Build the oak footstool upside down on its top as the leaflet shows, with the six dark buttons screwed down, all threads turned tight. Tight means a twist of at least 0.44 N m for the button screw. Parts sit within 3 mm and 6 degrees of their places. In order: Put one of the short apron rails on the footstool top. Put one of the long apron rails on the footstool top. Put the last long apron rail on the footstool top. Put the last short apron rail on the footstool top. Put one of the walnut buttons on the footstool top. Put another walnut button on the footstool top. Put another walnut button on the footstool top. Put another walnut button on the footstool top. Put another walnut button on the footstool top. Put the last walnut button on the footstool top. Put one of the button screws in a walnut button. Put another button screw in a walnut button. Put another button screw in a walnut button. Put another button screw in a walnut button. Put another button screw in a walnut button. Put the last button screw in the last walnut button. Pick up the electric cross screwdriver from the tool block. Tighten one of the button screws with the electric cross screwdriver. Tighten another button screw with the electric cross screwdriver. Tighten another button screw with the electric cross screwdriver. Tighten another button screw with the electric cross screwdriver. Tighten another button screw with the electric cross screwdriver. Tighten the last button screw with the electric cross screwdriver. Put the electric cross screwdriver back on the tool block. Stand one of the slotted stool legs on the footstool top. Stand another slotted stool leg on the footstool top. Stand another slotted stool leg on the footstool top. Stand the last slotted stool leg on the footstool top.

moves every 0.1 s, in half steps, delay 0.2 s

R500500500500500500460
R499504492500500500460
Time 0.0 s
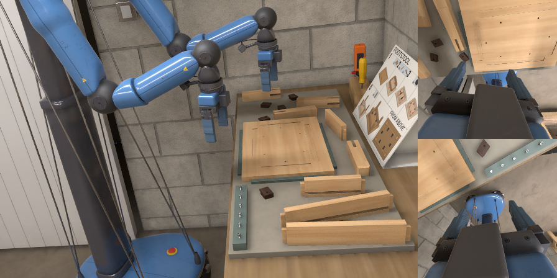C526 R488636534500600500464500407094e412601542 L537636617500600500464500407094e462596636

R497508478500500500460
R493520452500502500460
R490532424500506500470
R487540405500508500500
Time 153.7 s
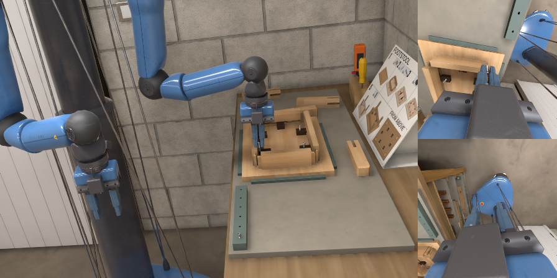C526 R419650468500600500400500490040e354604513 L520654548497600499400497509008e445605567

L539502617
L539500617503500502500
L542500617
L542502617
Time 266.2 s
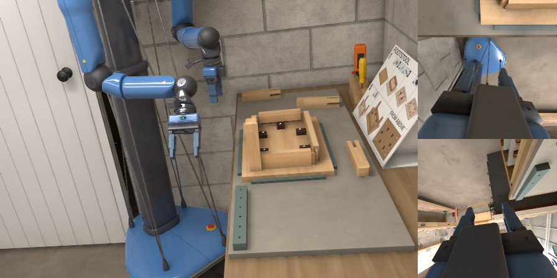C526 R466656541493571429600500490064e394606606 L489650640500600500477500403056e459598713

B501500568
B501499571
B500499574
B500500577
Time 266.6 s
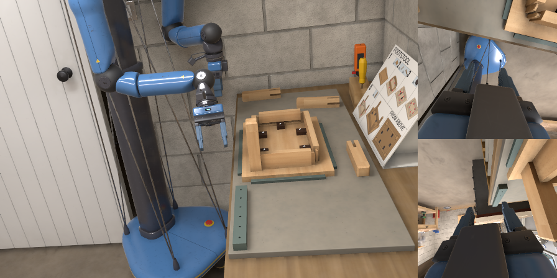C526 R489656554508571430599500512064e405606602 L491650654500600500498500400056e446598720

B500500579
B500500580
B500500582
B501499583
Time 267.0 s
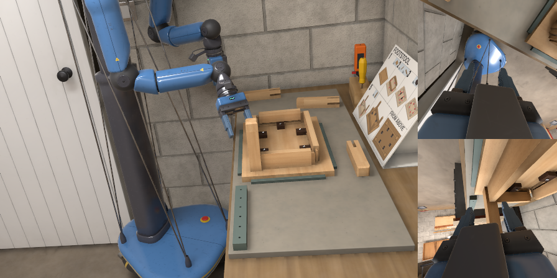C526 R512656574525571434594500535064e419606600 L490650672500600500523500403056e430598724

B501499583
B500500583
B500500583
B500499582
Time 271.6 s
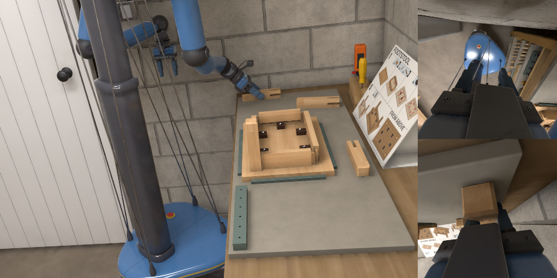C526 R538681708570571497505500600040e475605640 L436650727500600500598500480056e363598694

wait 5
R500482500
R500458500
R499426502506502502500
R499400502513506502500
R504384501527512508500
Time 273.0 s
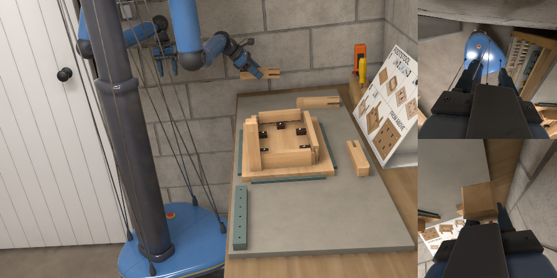C526 R539649708564576508516476596040e470605628 L436650727500600500598500480056e363598694

R557442435554532528500
R555464424550532530500
R552480419549530532500
R547492412546530535500
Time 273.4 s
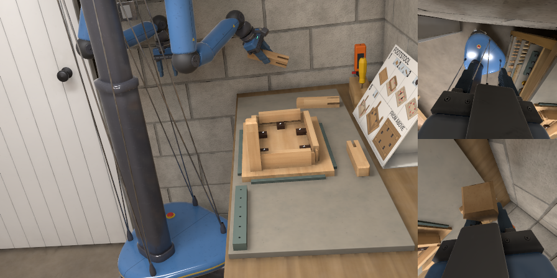C526 R550634695551581528546447571040e464605625 L436650727500600500598500480056e363598694

R539498406543532540500
R532498399540532543500
R525498391539530547500
R519500386537530551500
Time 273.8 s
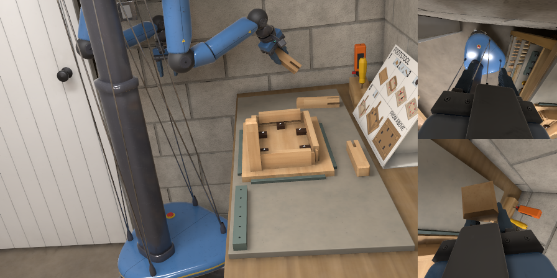C526 R560633675536581547575445537040e464605630 L436650727500600500598500480056e363598694

R515500384533530553500
R515504381528528552500
R518510378524524551500
R519524386517518540500
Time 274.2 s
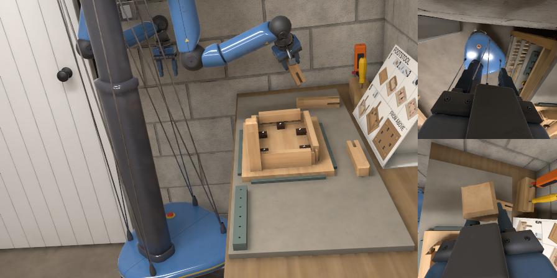C526 R564632650518576563596472505040e479605630 L436650727500600500598500480056e363598694

R523540400509512527500
R517544435504506515500
R509540472500502507500
R502526494
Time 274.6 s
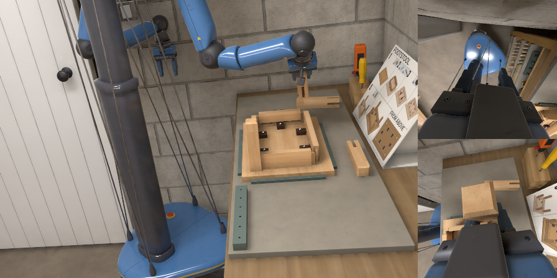C526 R569639626507570571600498491040e494602620 L436650727500600500598500480056e363598694

R500508500
hold
hold
R500500500
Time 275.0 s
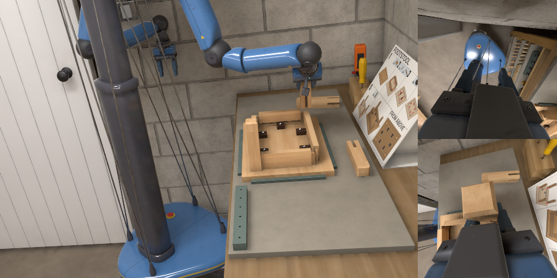C526 R569643624506571570600500491040e495602620 L436650727500600500598500480056e363598694

hold
hold
R499504502
R500510503503500500500
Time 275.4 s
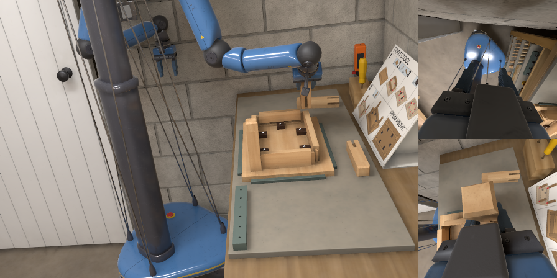C526 R569643624506571570600500491040e494602620 L436650727500600500598500480056e363598694

R500512503
R500512500500500500500
R495510496
R492508494
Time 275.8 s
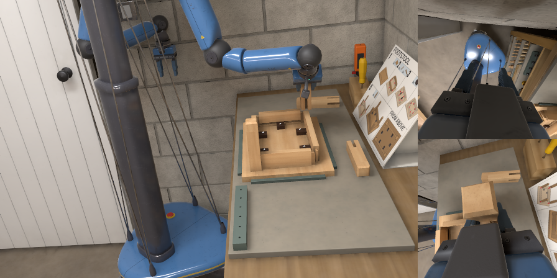C526 R569646625506570571600500491040e495602620 L436650727500600500598500480056e363598694

R494510495
R497514498
R500510500
hold
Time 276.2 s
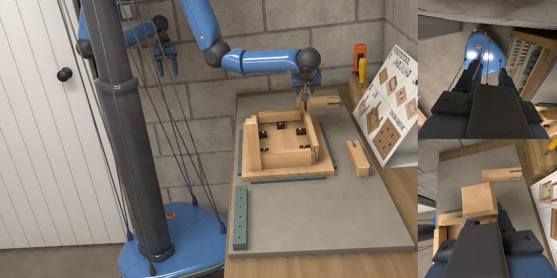C526 R568648624506570571600500491040e494602620 L436650727500600500598500480056e363598694

hold
hold
R500510500
R499522502
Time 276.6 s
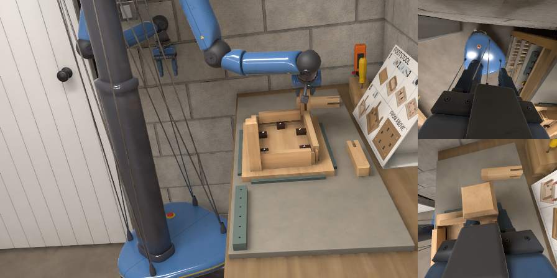C526 R568649624506570571600500491040e494602620 L436650727500600500598500480056e363598694

R499528502
R500532500
R500530500
R500524500
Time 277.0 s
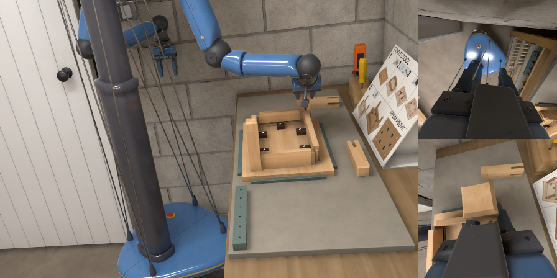C526 R568655624506570571600500491040e495602619 L436650727500600500598500480056e363598694

R500514500
R500506500
R500504500
hold
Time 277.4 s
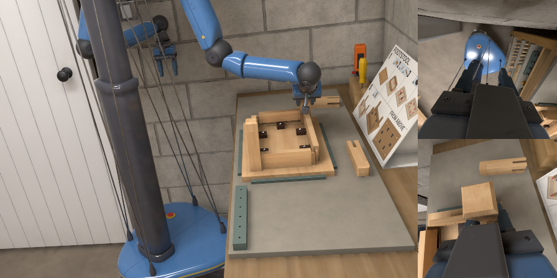C526 R568659624506570571600500491040e496601619 L436650727500600500598500480056e363598694

R501504498
hold
R501500498
hold
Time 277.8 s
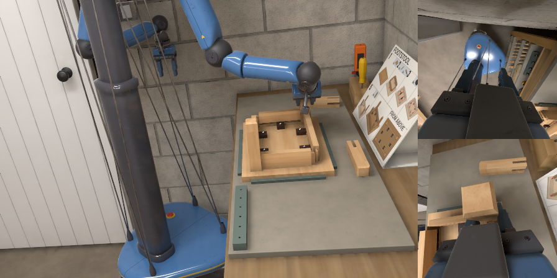C526 R568659624506570571600500491040e496601619 L436650727500600500598500480056e363598694

hold
hold
R500498500
hold
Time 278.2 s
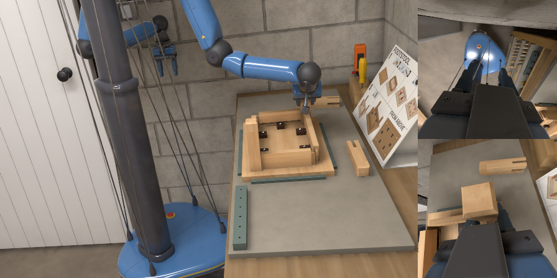C526 R569659624506570571600500491040e496602619 L436650727500600500598500480056e363598694

hold
hold
R500498500500500500516
R500500500
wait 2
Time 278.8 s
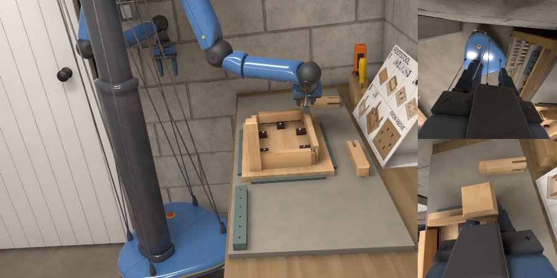C526 R569659624506570571600500491040e496602619 L436650727500600500598500480056e363598694

hold
hold
hold
hold
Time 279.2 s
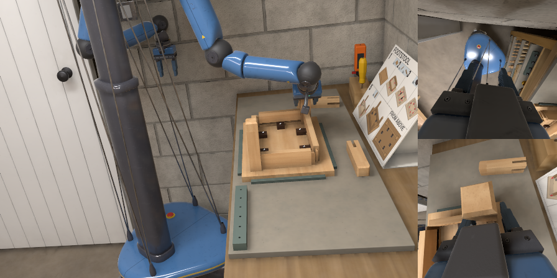C526 R569659624506570571600500491056e496602619 L436650727500600500598500480056e363598694

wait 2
R498498499
R499488492
R499476482
R497456468
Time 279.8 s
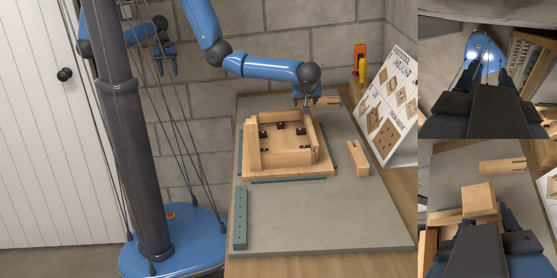C526 R568658624506570571600500491056e496602619 L436650727500600500598500480056e363598694

R494438458501500498508
R498428453499500492500
R501424456495498484500
R504414478490496470500
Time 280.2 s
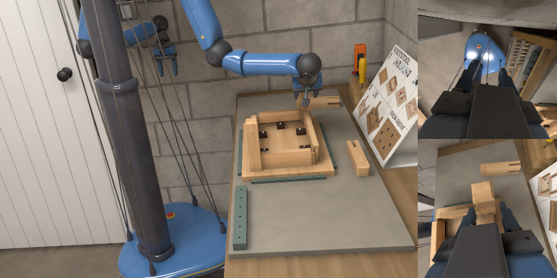C526 R568645615509571570600497491056e496601616 L436650727500600500598500480056e363598694

R510408507485492461500
R514428551480488460500
R517458586475484461500
R521482594470482457500
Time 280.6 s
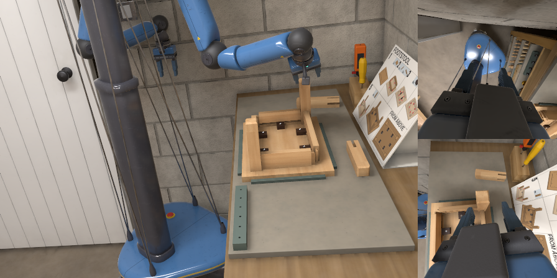C526 R570627616524574563596471498064e490603620 L436650726500600500598500480056e363598694

R522494587466482452500
R521498581463482449500
R520500580459484449500
R518502579456484452500
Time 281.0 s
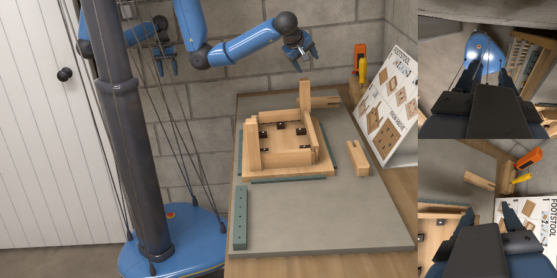C526 R575625636543577547579442523064e477605630 L436650727500600500598500480056e363598694

R518506576453484457500
R518514576449484459500
R519522575446486462500
R518534569445488466500
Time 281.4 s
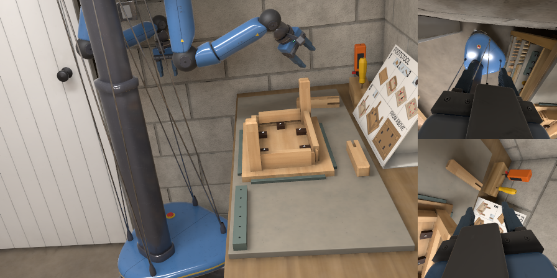C526 R578626653564572526552434554064e464605631 L436650727500600500598500480056e363598694

R514548561443488469500
R511560548439488471500
R509568534439490474500
R507580520439494478500
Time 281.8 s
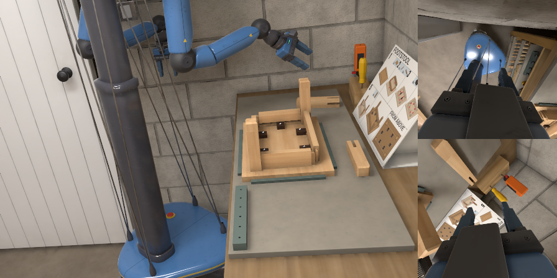C526 R582636666579561502532455584064e465605628 L436650727500600500598500480056e363598694

R504590508438496483500
R502594501450496487500
R501592498466498492500
R501572496481500495500
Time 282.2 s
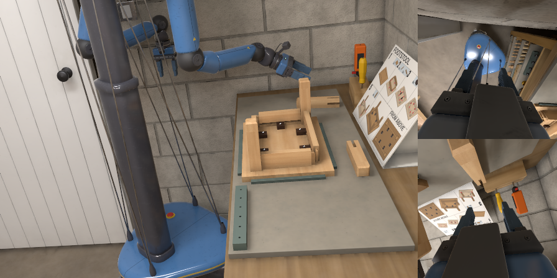C526 R583656669587546482525492597064e472606632 L436650727500600500598500480056e363598694

R500544497493500500500
R498522499
hold
hold
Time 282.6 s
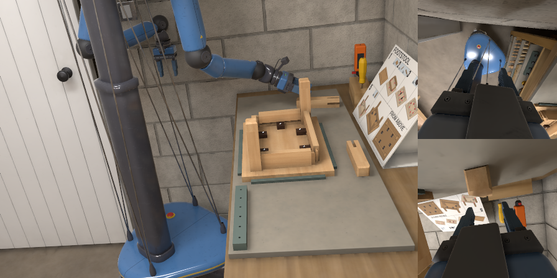C526 R583667669588542478524500597064e477605636 L436650727500600500598500480056e363598694

hold
R505512496500500500490
R512528494
R519540495
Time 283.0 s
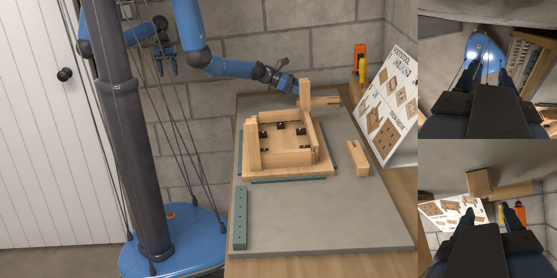C526 R583668668588543478524500597064e478605636 L436650727500600500598500480056e363598694

R521546496
R518542496
R512532497
R507518498
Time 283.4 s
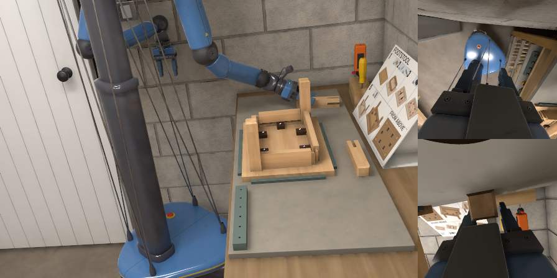C526 R588678667588542478524500597054e485604642 L436650727500600500598500480056e363598694

hold
hold
hold
R499500502500500500460
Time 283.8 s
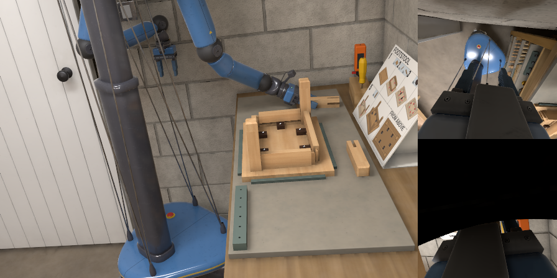C526 R589680667588543478524500597054e488603643 L436650727500600500598500480056e363598694

R500500500500500500460
R500500500500500500460
hold
R500498500500500500460
R500498500500500500460
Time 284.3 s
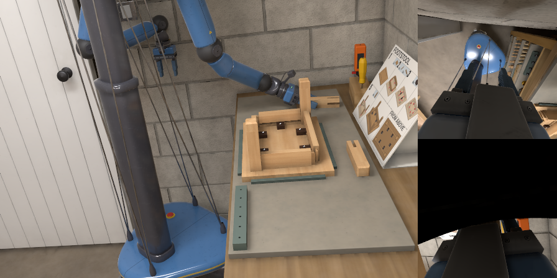C526 R588680667588543478524500597044e488603643 L436650727500600500598500480056e363598694

hold
hold
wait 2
R500482500
R496464502
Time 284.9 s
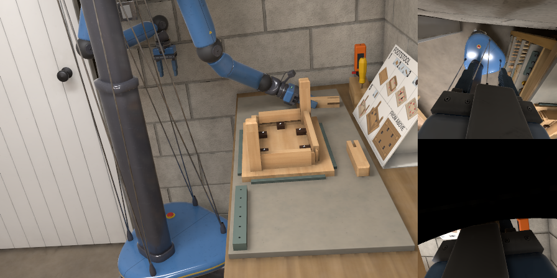C526 R588680667588543478524500597040e488603643 L436650727500600500598500480056e363598694

R483446512501500506500
R465432526502500514500
R447430537507498528500
R434438548510496543500
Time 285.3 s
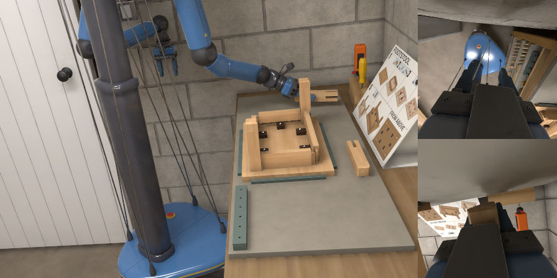C526 R585669670585548478524500597040e479605637 L436650727500600500598500480056e363598694

R424446558511494551500
R417450563513494555500
R412450566515494559500
R411450568516492562500
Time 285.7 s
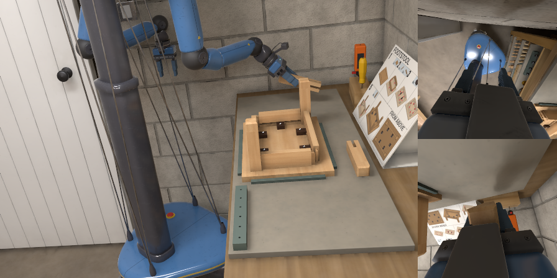C526 R568657682562577487520500598040e474606634 L436650727500600500598500480056e363598694

R409450567514492561500
R408446565515494559500
R413446562513494550500
R421448558509496537500
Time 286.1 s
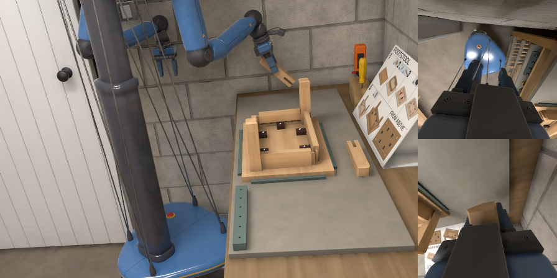C526 R547645697522598500515496599040e480605640 L436650727500600500598500480056e363598694

R439460544505500524500
R461474528502500511500
R481486515
hold
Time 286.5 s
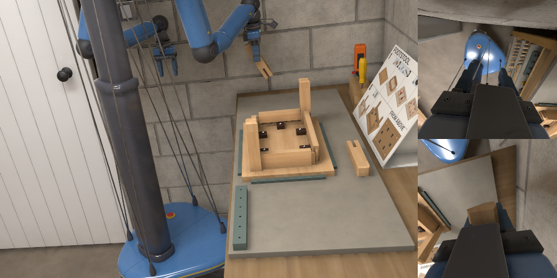C526 R533636706503600505513494599040e483604645 L436650727500600500598500480056e363598694

hold
hold
hold
R500498500
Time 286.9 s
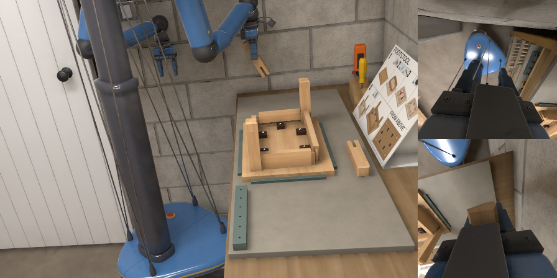C526 R533636707503600505513494599040e483604646 L436650727500600500598500480056e363598694

B497498500
B493494500
B489490500
B485487500
B481484500
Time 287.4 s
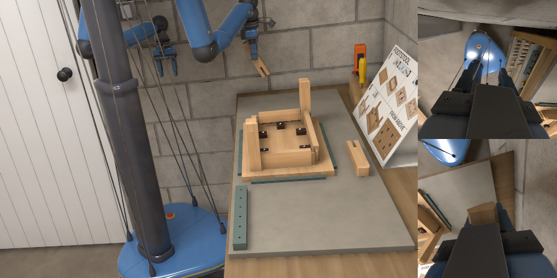C526 R532636705503600505513495599040e483604642 L436650725500600499598500480056e363598690

B477480501
B474477501
B471475501
B468473500
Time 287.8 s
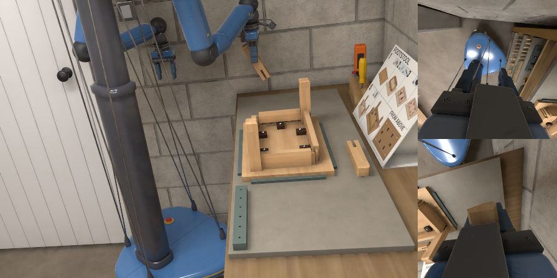C526 R531636693503600505513495599040e482604629 L435650712500600500598500481056e362598677

B465471500
B463469501
B462467501
B461466501
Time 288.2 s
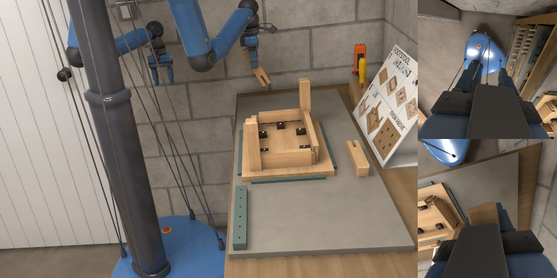C526 R529636674503600505513495599040e480604609 L433650693500600500598500481056e360598657

B460466501
B459465501
B459465500
B459465500
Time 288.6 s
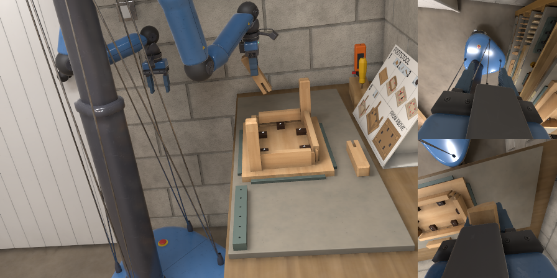C526 R527636651503600505513495599040e478604586 L430650670500600500598500481056e358598633

B460466501
B461467501
B463469501
B465471501
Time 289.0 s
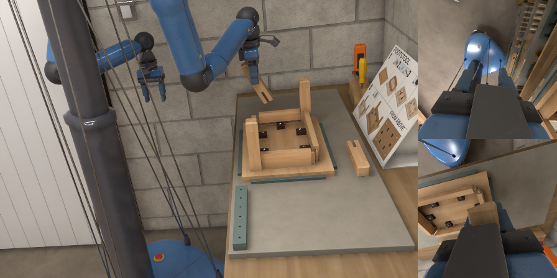C526 R525636627503600505513494599040e476604562 L428650646500600500598500481056e355598610

B468473500
B471475500
B474477501
B477480501
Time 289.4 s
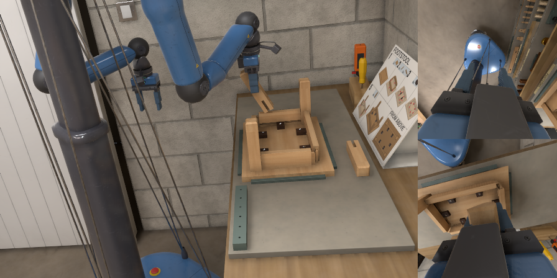C526 R523636607503600505513494599040e474604543 L426650626500600500598500481056e354598591

B480483500
B484486500
B488490500
B492494500
